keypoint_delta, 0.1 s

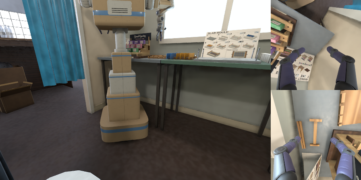R 307 -114 1684, -2 100 2, -58 1 -81, 87, tips 0 -52 146, 0 51 147. L -372 -196 1608, 4 95 31, -99 1 10, 63, tips 0 40 146, 0 -39 146. Base. Camera 897, 0 32 95, 100 1 0

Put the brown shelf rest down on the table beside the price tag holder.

R504494498503500497503500498i500500500 L500500500495500501504500500t500500500i500499500 B500500500
